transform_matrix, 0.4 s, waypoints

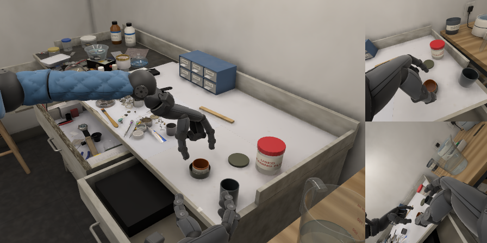R 501 118 116, 54 84 0, 84 -53 -13, 72, tips 17 2 124, 28 91 125, 6 90 124, -17 91 121. L 633 294 80, -4 -42 -91, -100 -3 6, 41, tips 17 -7 124, 27 -85 125, 6 -44 75, -13 -40 67. Camera 207 -216 567, 51 68 -52, 80 -60 -1
right matrix: 0.111 0.836 0.538 0.501 -0.074 -0.533 0.843 0.118 0.991 -0.133 0.003 0.116; gripper: 0.072; thumb: 0.017 0.002 0.124; index: 0.028 0.091 0.125; middle: 0.006 0.090 0.124; ring: -0.017 0.091 0.121
left matrix: 0.056 -0.998 -0.039 0.633 -0.907 -0.034 -0.420 0.294 0.418 0.059 -0.907 0.080; gripper: 0.041; thumb: 0.017 -0.007 0.124; index: 0.027 -0.085 0.125; middle: 0.006 -0.044 0.075; ring: -0.013 -0.040 0.067

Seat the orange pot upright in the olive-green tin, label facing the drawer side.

right matrix: 0.111 0.836 0.538 0.501 -0.073 -0.533 0.843 0.118 0.991 -0.133 0.002 0.116; ring: -0.016 0.091 0.121
left matrix: 0.056 -0.997 -0.043 0.595 -0.907 -0.033 -0.420 0.290 0.418 0.063 -0.906 0.132; index: 0.027 -0.086 0.125; middle: 0.006 -0.043 0.075; ring: -0.013 -0.041 0.066
